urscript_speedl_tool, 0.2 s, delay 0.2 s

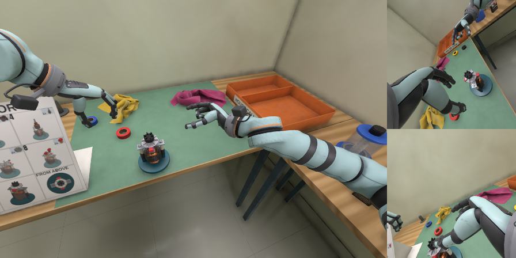R -6 288 359, -97 25 1, 1 0 100, 47, tips 12 -1 105, 12 80 105, 5 37 63. L -234 271 322, 0 100 0, -72 0 -69, 46, tips 13 -10 105, 21 -68 105, 6 -69 106. Base. Camera 508, 1 69 73, 100 -2 0

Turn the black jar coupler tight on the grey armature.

speedl(in_tool([-0.001, 0.000, -0.002, 0.00, 0.00, 0.00]), a=5) # right
rq_move(107) # right
set_thumb([0.000, 0.000, 0.000]) # right
set_index([0.000, 0.000, 0.000]) # right
set_middle([0.000, 0.000, 0.000]) # right
speedl(in_tool([-0.002, 0.005, -0.003, 0.01, 0.00, -0.04]), a=5) # left
rq_move(109) # left
set_thumb([0.000, 0.000, 0.000]) # left
set_index([0.000, 0.000, 0.000]) # left
set_middle([0.000, 0.000, 0.000]) # left
set_base([0.000, 0.000, 0.00])
